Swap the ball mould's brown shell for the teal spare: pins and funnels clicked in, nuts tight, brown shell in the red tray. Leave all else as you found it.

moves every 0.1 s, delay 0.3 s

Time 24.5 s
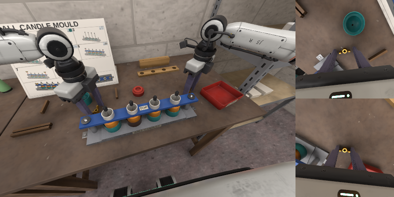C548 R550590340500600501575499566042e609528293 L445591312500600500525500597058e388515264

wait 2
R500491500 L500491500
R500481499500500500512 L500482501500500500518
R501470498e500487498 L497478502
R504462496e500483497 L494479505
R508457493 L484482512
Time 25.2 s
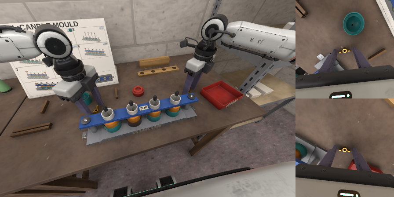C548 R550588340500600501575499566058e609528293 L445588312500600500525500597058e388515264

R512457489499501500500 L475487520
R514461487 L469494524
R514465487 L468498524
R512474489 L475500519
R508483492 L484501513
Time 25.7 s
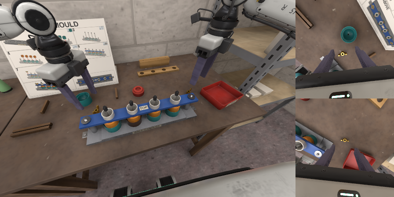C548 R554567336500600501576500565070e610520291 L437579319500600500525500597076e387512263

R505493496 L492502506
L498501502
R500500500500500500500
hold
L500501500
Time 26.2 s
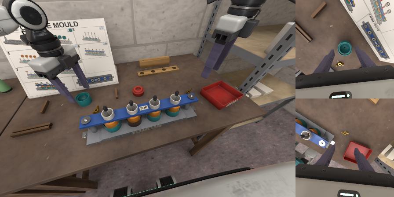C548 R559557332500600500576500565070e613517287 L427579326500600499525501597076e387514263

L500509500e500500500
L500517500
L501519500
L500517500
L500512500
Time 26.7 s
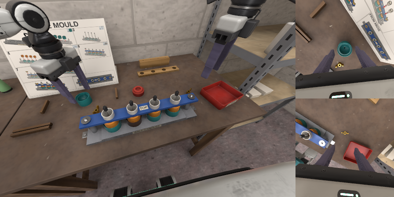C548 R559557332500600500576500565070e613517287 L427581326500600500525500597076e387514263

L500508500500500500460
L500504500500500500460
L500503500500500500460
hold
hold
